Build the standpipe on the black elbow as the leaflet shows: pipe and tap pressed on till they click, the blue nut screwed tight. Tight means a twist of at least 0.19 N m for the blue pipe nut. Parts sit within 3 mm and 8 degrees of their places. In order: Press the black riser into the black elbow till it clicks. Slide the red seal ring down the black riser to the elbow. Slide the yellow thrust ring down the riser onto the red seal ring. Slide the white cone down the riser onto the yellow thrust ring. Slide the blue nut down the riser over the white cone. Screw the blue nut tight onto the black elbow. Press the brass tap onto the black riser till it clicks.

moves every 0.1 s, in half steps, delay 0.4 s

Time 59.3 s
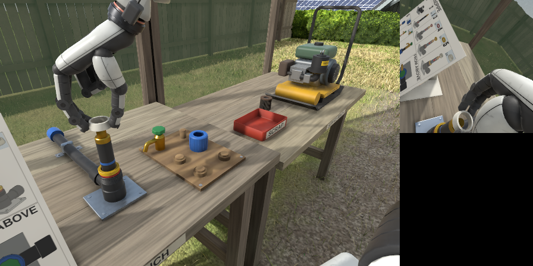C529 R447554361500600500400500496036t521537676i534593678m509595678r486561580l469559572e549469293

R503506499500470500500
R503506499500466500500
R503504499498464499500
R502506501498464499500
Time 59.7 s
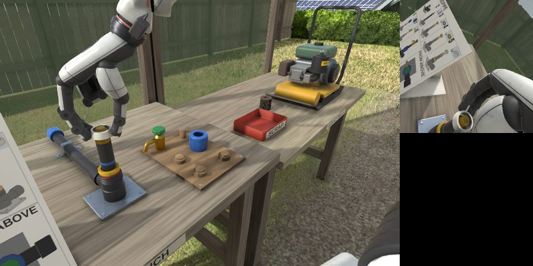C529 R447559361500600500401500489036t521537676i534593678m509595678r486561580l469559572e547469295

R502508501498466499500
R503518499498478499500
R503526499500492500500
R504540497500498500500
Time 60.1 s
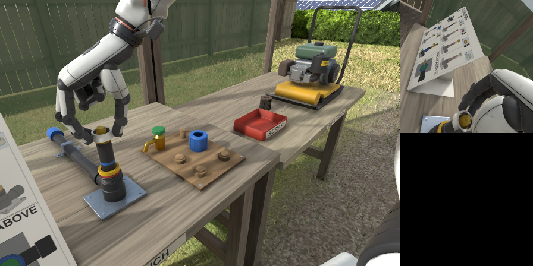C529 R447560361500600500407500464036t521537676i534593678m509595678r486561580l469559572e543471301

R504550497498496499500
R503554499
R503552499500496500500
R503542499
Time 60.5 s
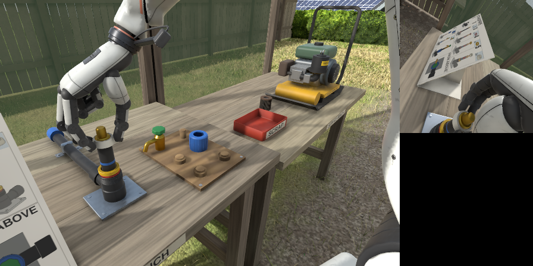C529 R447565361500600500412500452036t521537676i534593678m509595678r486561580l469559572e539473306

R503528499
R503514499
R503504499502498501500
hold
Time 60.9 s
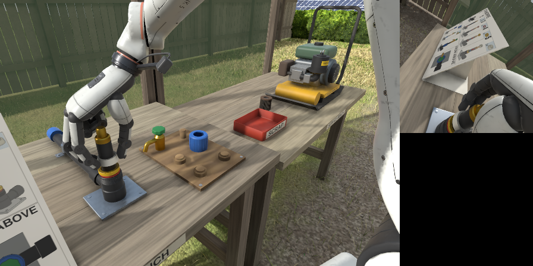C529 R447577361500600499414500449036t521537676i534593678m509595678r486561580l469559572e536475309

R503502499500500500500
Rt501510498i499496499m500496499
R503504499t500503500i500499500m500499500
Rt500499500i500501500m500501500
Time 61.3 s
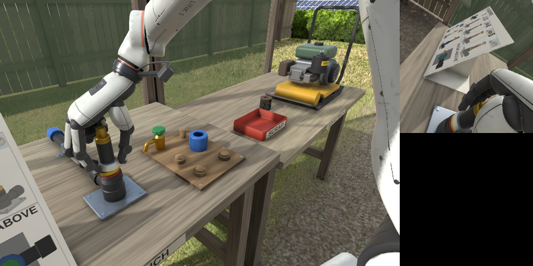C529 R447579361500600500414500448036t521536676i534593678m509594677r486561580l469559572e535475310

Rt500499500i500501500m500502500
R503502499t500499500i500502500m500502500
R503482499t500498500i500503500m500502500
R503460499t500494500i500507500m500506500r500499502l500499502
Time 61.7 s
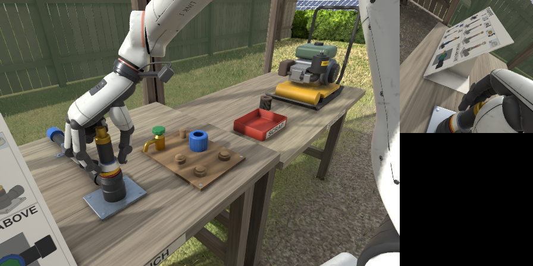C529 R446579361499600500414499448037t521535677i534594678m509594677r486561580l469559572e535475310

R503432499500502500500t500490500i500512500m500511501r500498506l501496504
R502414501500504500500t500491500i500511500m500511501r500498504l501497507
R504400502500504500500i500507500r500498509l501499505
R510400507500504500500m500503500l501500503
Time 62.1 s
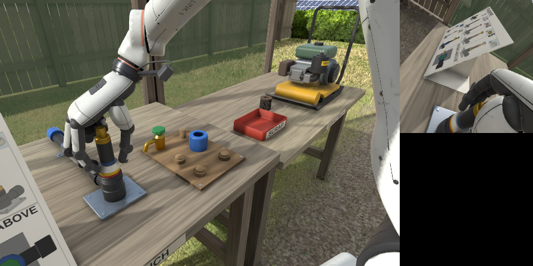C529 R447577361500600500414500448042t521533677i534597678m509597677r486561580l469559572e535475310

R528420529500506500500r500499507l500500502
R550448553498508499500r500500503l500500502
R567480569498510499500r500500502l500500502
R573508575498512499500r500500501l501500502
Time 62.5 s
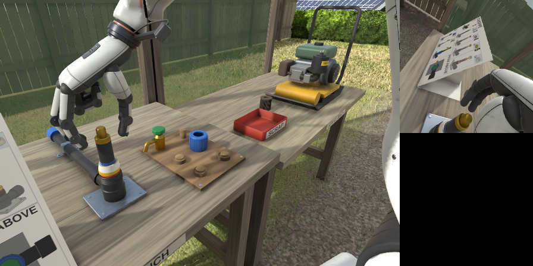C529 R447559361499600500413500450064t521524677i534609678m509609678r486558588l469556579e539473306

R573528575499512497500l501500503
R569538573501510498500
R568542570501508498500l500500502
R570544571501508498500
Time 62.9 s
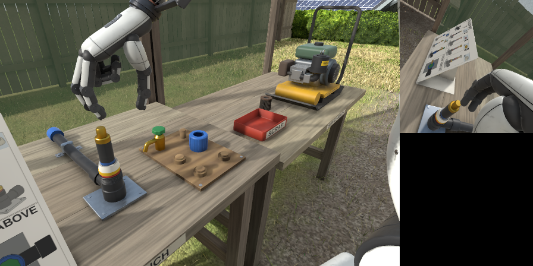C529 R458549373499600500410499456065t521523677i534609678m509609678r486557593l469556581e542472306

R568542570501508498500
R568542570501510498500
R567546569503510499500
R566548567503508499500
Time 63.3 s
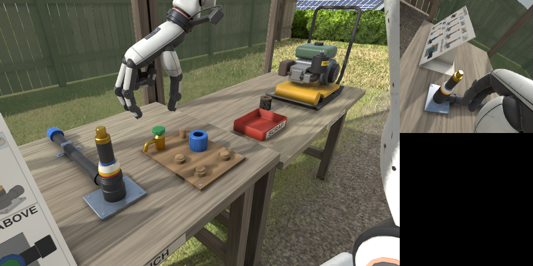C529 R472558389499600499407499463065t521523677i534609678m509609678r486557594l470556584e544474313

R560548560501506498500
R552544554501506498500
R541536539503504499500
R526522524503504499500
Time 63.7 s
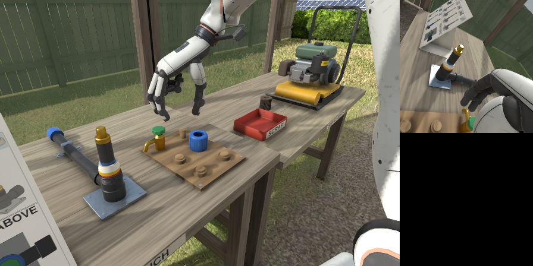C529 R486567404499600499405499470065t521523677i534609678m509609678r486557594l469555584e546478323

R513510510
R505502504
hold
R501498498
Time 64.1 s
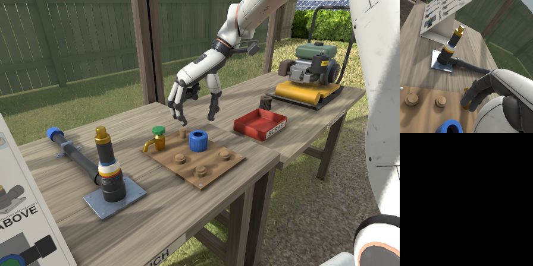C529 R497576415499600499404499473065t521523677i534609678m509609678r486557594l469555584e548483332

hold
hold
R499498497
hold
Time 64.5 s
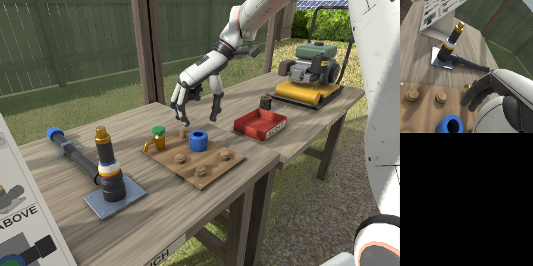C529 R498577416500600500403500474065t521523677i534609678m509609678r486557594l469555584e548484333

R499498497
hold
hold
hold
R501514498
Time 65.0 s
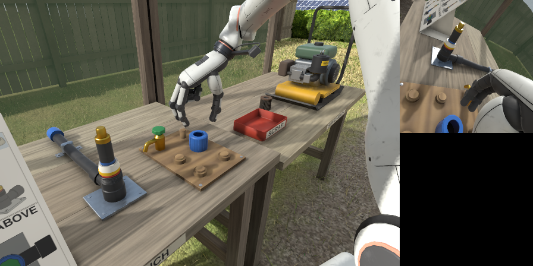C529 R497577416500600500403500474065t521523677i534609678m509609678r486557594l469555584e548483333

R503532499
R503552499
R502560501
R501554498
R501538498
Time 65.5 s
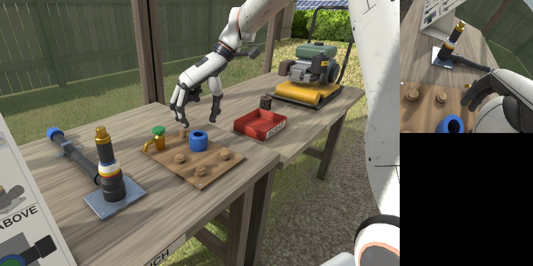C529 R497579416500600500403500474065t521523677i534609678m509609678r486557594l469555584e548483333

R501518498
hold
hold
hold
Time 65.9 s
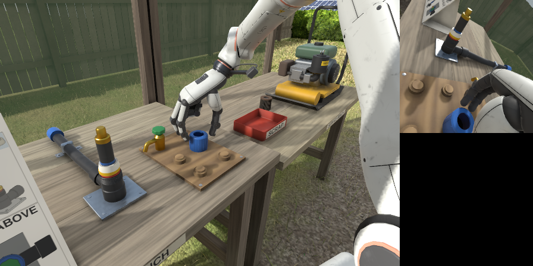C529 R497590416500600499403500474065t521523677i534609678m509609678r486557594l469555584e547486337

R501500498t500503500i500497500m500497500
R500500500502500501500t500506500i500495500m500495500
R500500500i500495500m500495500
Rt500505500i500495500m500495500
Rt500504500i500495500m500495500
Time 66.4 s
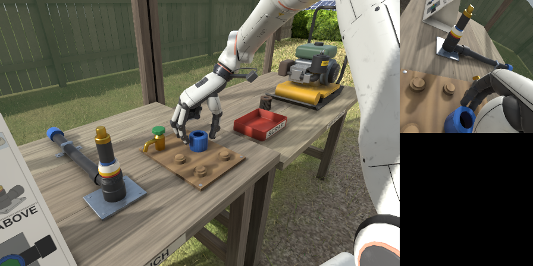C529 R497593416500600500403500474065t521523677i534609678m509609678r486557594l469555584e547487337

Rt500500499i499500500m500499500
Rt501507499i499498500m500498499r500500499l501500499
Rt501515497i499495499m500495498r500500496l501501496
Rt501520496i499491498m500492497
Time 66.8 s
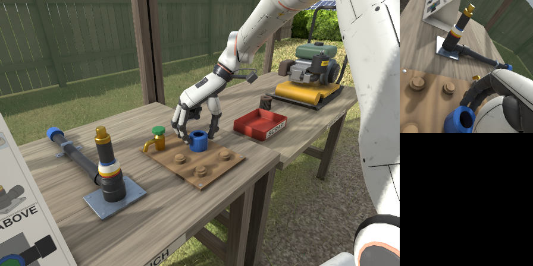C529 R497593416500600501403500474054t521528677i534603678m509603678r486557594l469555584e547487337

Rr500500496l501501496
Rt501518497i499490498m500490498r500500496l501501497
Rr500500496l501501497
Rr500501496l500501497
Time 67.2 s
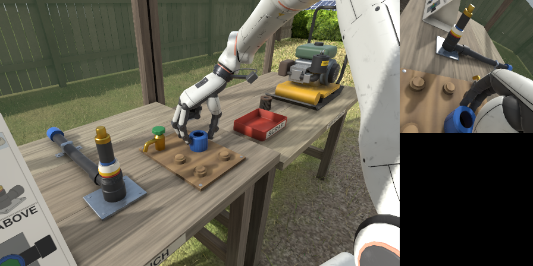C529 R497593416500600501403500474051t522530676i533603678m509603678r486557591l470556582e547487337

Rr500501496l500501497
hold
R503496499r499501496l500501497
R503482499500498500500
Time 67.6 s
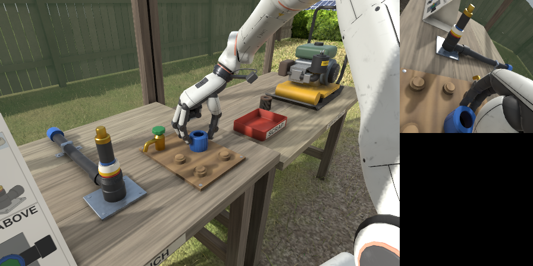C529 R497593416500600500403500474051t522530676i534602678m509602678r486557587l470557578e547487337

R501462498500496500500
R501436498500494500500t500519496r500502498l500501499
R499416497500492500500
R497404496500488500500
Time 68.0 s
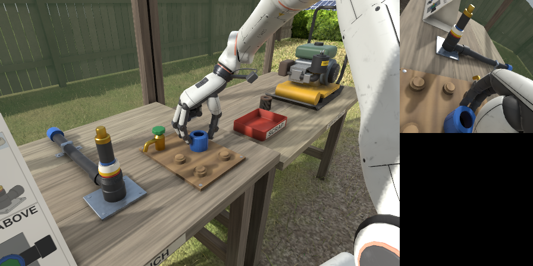C529 R497593416500600500403500474051t522530676i534602678m509602678r486559582l469559574e547487337

R492400489498484499500
R476410471498480499500
R460420454498474499500
R445440438498470499500
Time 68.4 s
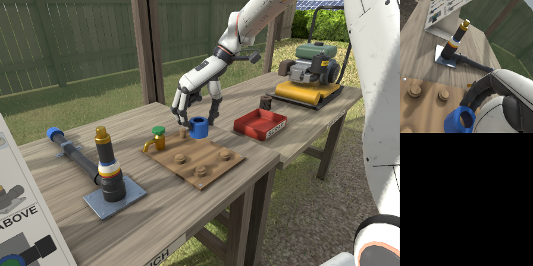C529 R497578416499600501405500469051t521530676i534602678m509602678r486560580l469560573e548485334

R438454430498468499500
R435462427498466499500
R432464428498466499500
R431464425498466499500
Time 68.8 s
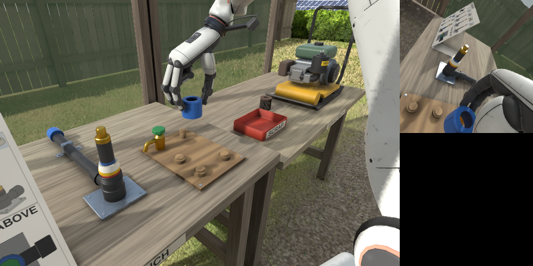C529 R491560409499600501412500453051t521530676i534602678m509602678r486560580l469560573e546482331

R434464424498468499500
R433464426497468501500
R435466427497468501500
R432472423498466499500
